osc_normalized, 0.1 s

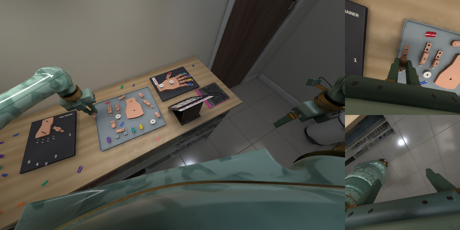R 237 -523 132, 0 0 -100, 0 -100 0, 110. L 503 310 64, 0 1 -100, 23 -97 -1, 17. Base. Camera 134 -14 548, 48 -10 -87, -21 -98 0

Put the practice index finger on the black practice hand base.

[0.000, 0.000, 0.000, 0.000, 0.000, 0.000, -1.00, -0.075, 0.138, 0.006, -0.006, -0.002, 0.021, 1.00, 0.000, 0.000, 0.000]
